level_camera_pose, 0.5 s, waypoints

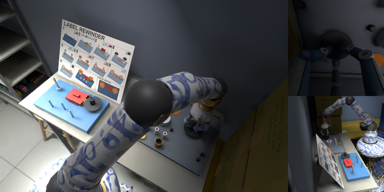R 254 695 381, 0 100 0, -54 0 84, 17, tips 0 -16 146, 16 9 146, -13 8 146. Camera 756, 3 79 61, 100 -4 0
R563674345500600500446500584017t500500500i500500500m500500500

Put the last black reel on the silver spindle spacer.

R544654351500600500446500584002t500520489i475486483m525486483
